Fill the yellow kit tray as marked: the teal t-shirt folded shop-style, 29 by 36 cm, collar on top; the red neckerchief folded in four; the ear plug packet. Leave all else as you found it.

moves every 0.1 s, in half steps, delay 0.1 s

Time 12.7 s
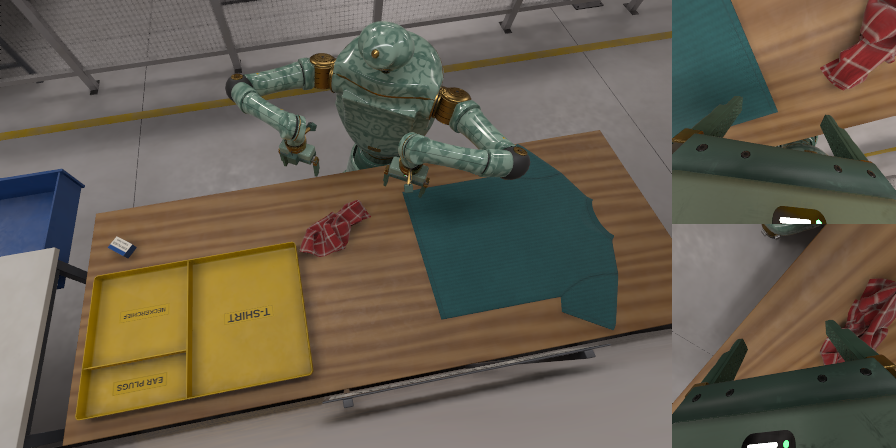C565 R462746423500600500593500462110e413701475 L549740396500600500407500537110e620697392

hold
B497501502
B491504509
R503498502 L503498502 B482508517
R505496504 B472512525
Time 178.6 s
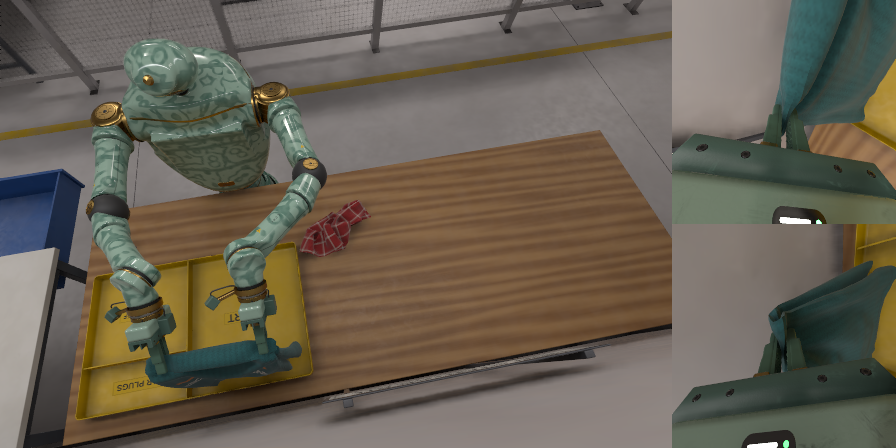C565 R397700256514559420489581558009e345688353 L454700266514559421490581558008e477682374

R500516497 L501514496
R499518504 L499516504
R496518512500500500500 L498520513500500500500
R497518518503500500500 L496520519502500501500
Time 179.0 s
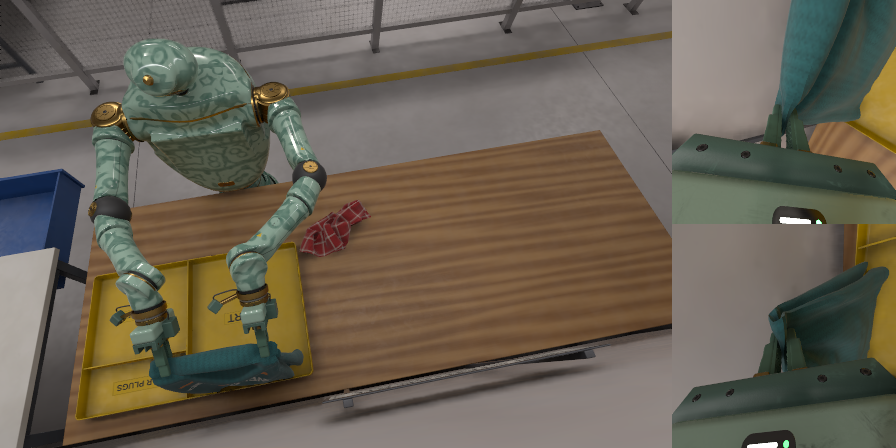C565 R397704256514559420489581558009e344691352 L454704266515559420490581558008e478684374

R496520522504500501500 L496520522504500501500
R495520524504500501500 L497520525504500501500e519500509
R494522528 L494520528504500501500
R494520532504500501500 L496518532
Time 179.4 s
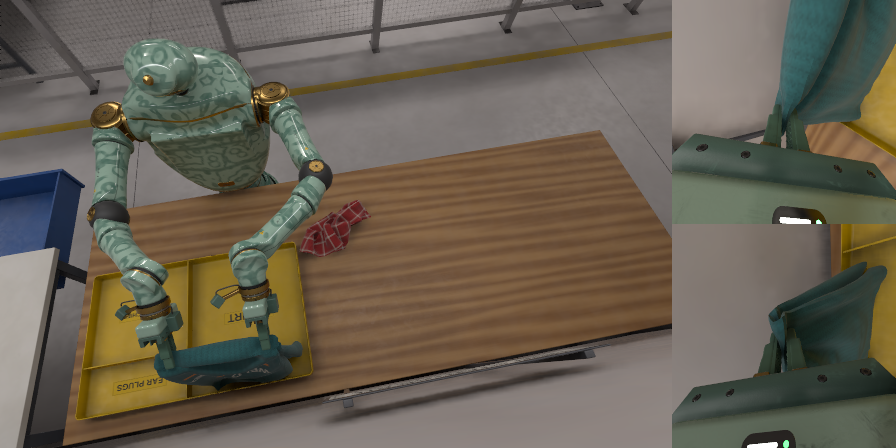C565 R396709261514561422489579560009e339696352 L453709271514561422489579560008e482685376

R494520535 L494520535504500501500
R493520537504500501500 L495520538504500501500
R493522540504500501500 L493522540504500501500
R493522540504500501500 L493522540504500501500
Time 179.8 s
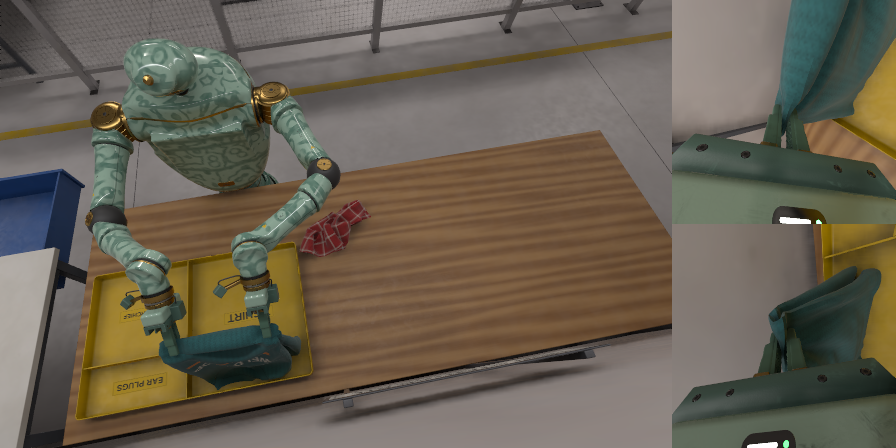C565 R395714269514563424489577562009e333703352 L452714279514563424489577562008e487687379

R493524537504500501500e474518501 L493524537504500501500
R494526535506500502500e479518502 L493526537504500501500
R491530536506500502500e482524504 L493530537506500502500
R493532537504500501500 L493530537506500502500
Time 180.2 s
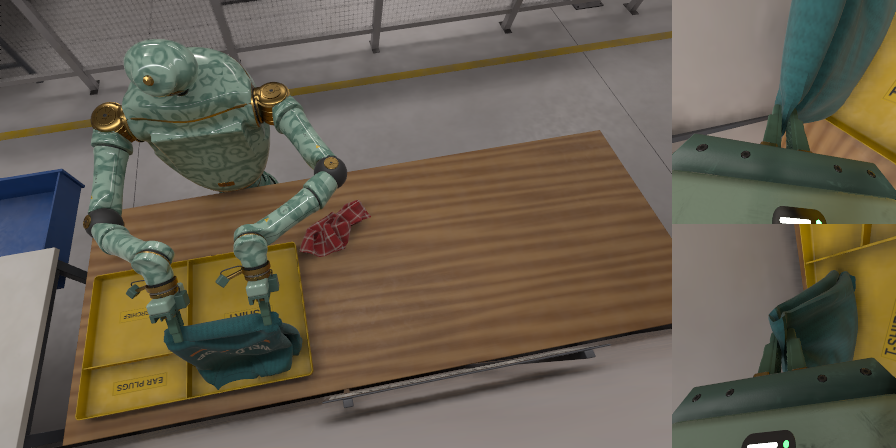C565 R393720277513566426488575565009e328708353 L450720287513566426488575565008e492689381

R493532537504500501500 L495530538506500499500
R495532538506500502500 L495532538506500499500
R495536538506500502500 L495536538504500501500
R493536537504500501500 L494536535504500501500
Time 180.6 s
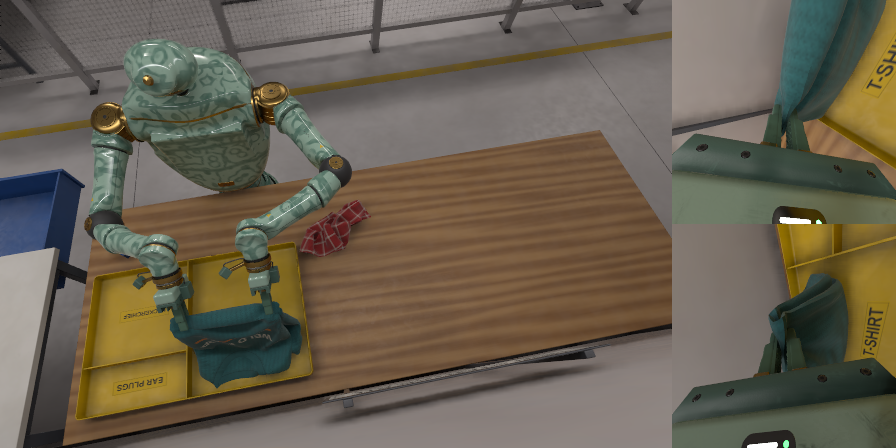C565 R392727285513569429488572568009e324714355 L449728295513569429488573568008e495692384

R494528528504500501500 L494526528504500501500
R496518519 L495518521
R497508510 L497510510
R499502504 L499502504502500501500
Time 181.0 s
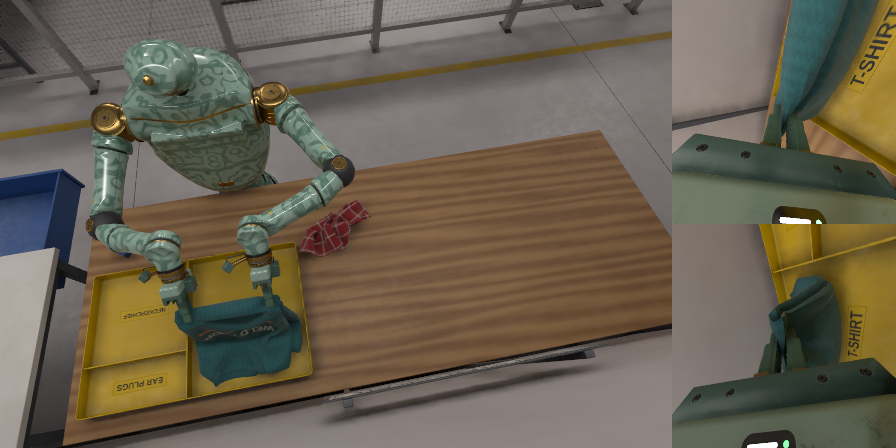C565 R391732290512570430487571569009e322717356 L448732300513570430488571569008e496694385

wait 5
L499498502
hold
hold
R497508510503500500500 L497506510501500498500
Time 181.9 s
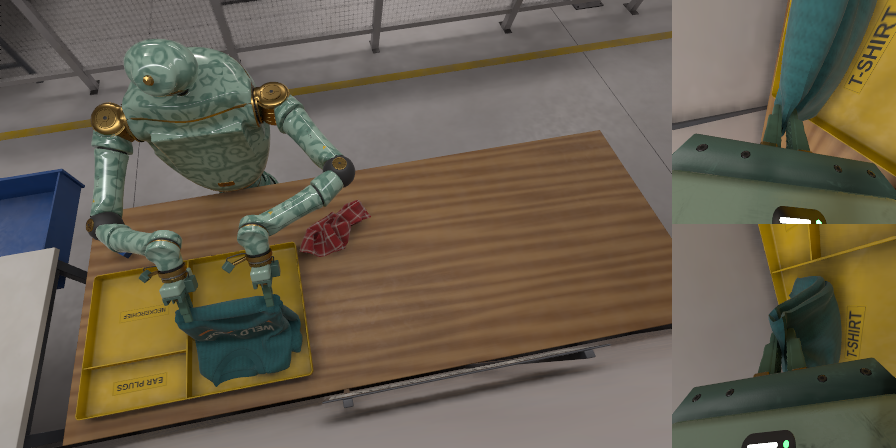C565 R391732290512570430487571569009e322717356 L448732300512571430487571569008e496694385

R496516522 L496516522503500500500
R493524530503500500500 L495524531504500501500
R494528535504500501500 L494528535504500501500
R493532537506500502500 L494530535504500501500
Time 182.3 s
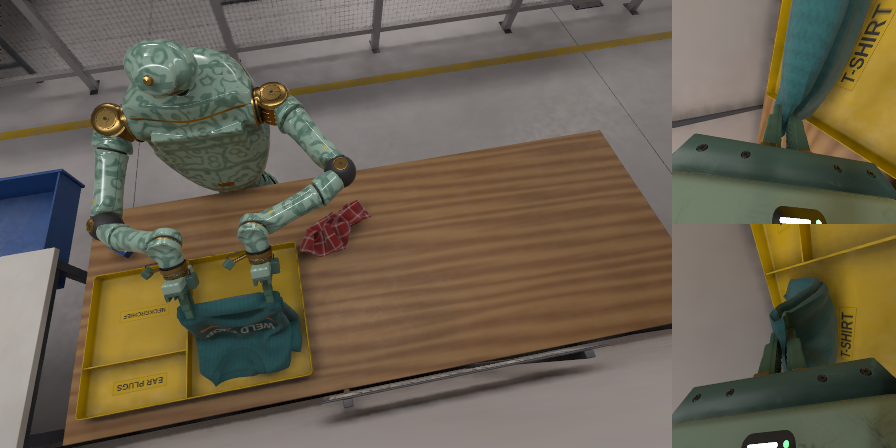C565 R390736295513572432488570571009e320721358 L447736305512572432487569571008e498696387

R494532535506500502500 L494532535504500501500
R494532535504500501500 L494532535504500501500
R494532535504500501500 L496530536504500501500e507506508
R492530534506500502500 L494530535504500501500
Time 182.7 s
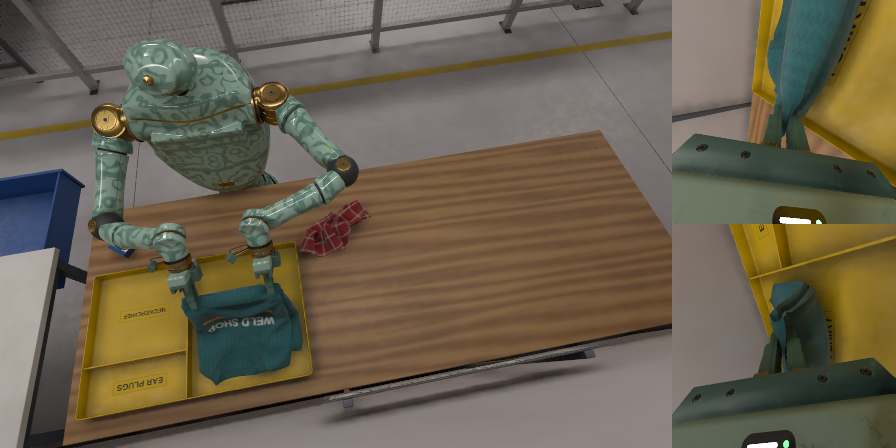C565 R389744302512574434487567573009e317725360 L446743312512574434487567573008e500698389

R492530534506500502500 L492530534506500502500
R494530532504500501500 L494532532506500502500
R494532532504500501500 L496532532504500501500
R494532532506500502500 L495530534507500500500
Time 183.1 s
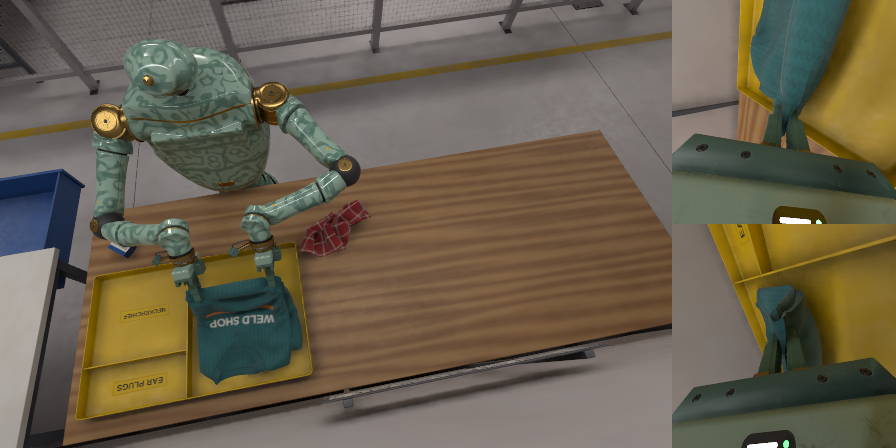C565 R388750310512576436486565575009e314730363 L444750320511577437486564575008e501701390

R495532531509500501500 L494532532507500500500
R495532531509500501500 L494532532507500500500
R495532531506500502500 L495532531506500502500
R495532531506500502500 L495532531506500502500
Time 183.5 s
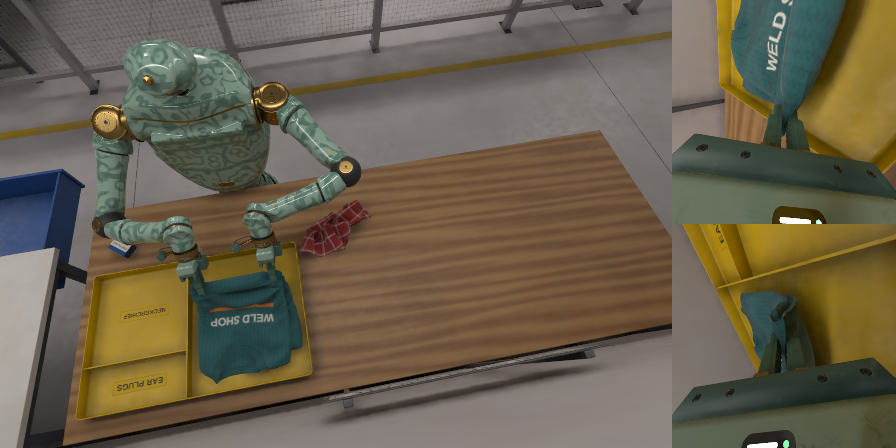C565 R386758316511580440486561578009e313733366 L443758327511579440486561578008e502704392

R495532531507500500500 L495530531507500500500
R494530528507500500500 L494528528507500500500
R494528528507500500500 L496528526507500500500
R496524526506500502500 L496526526506500502500
